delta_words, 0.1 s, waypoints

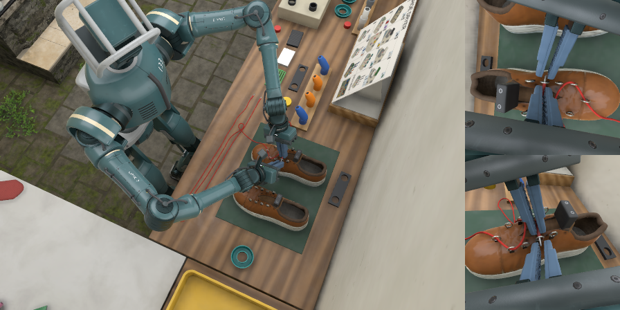R 142 1296 570, 65 55 53, 76 -41 -50, 8. L 159 1286 607, 18 89 -41, -78 39 49, 4. Base. Camera 1392, -2 90 43, 100 2 0

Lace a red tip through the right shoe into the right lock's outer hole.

R right 1 down 1 away 1 tipaway 1 ccw 1 tipleft 1 open 1 L left 1 near 2 tipaway 0 close 3 B500500500
